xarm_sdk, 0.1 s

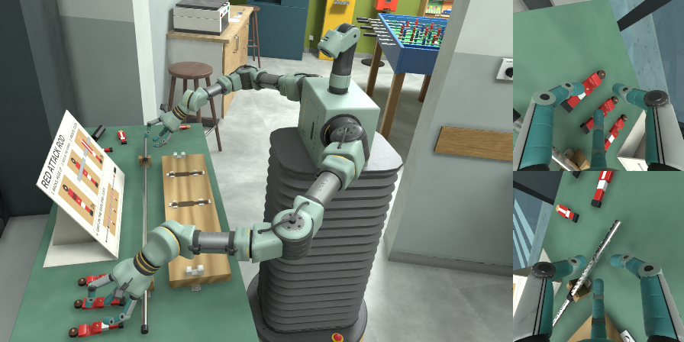R 654 -381 878, 70 6 -71, -71 -6 -70, 41, tips 0 -29 146, 25 14 147, -25 14 147. L 706 499 895, 67 11 -73, 72 11 68, 48, tips 0 32 146, 28 -16 147, -27 -16 147. Base. Camera 485 1179 1695, -15 -84 -53, -99 14 6
right.set_servo_cartesian([653.5, -381.0, 878.4, -135.4, -0.2, -85.3])
right.set_gripper_position(247)
right.move_thumb(0.0, -28.8, 146.4)
right.move_index(25.0, 14.0, 146.8)
right.move_middle(-24.8, 14.2, 146.6)
left.set_servo_cartesian([706.1, 498.7, 894.7, 136.9, -0.3, 98.8])
left.set_gripper_position(288)
left.move_thumb(0.0, 32.3, 146.3)
left.move_index(28.1, -15.9, 146.5)
left.move_middle(-27.4, -15.9, 146.5)
base.move(0.0, 0.0, 0.0)

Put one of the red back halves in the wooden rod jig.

right.set_servo_cartesian([654.0, -381.0, 876.9, -135.3, -0.2, -85.3])
right.set_gripper_position(249)
right.move_thumb(0.0, -29.0, 147.0)
right.move_index(25.4, 14.1, 146.9)
right.move_middle(-25.4, 14.1, 146.9)
left.set_servo_cartesian([720.0, 500.6, 867.6, 136.9, 0.0, 99.1])
left.move_thumb(0.0, 32.0, 146.2)
left.move_index(28.4, -16.0, 146.6)
left.move_middle(-27.7, -16.0, 146.6)
base.move(0.0, 0.2, 0.0)
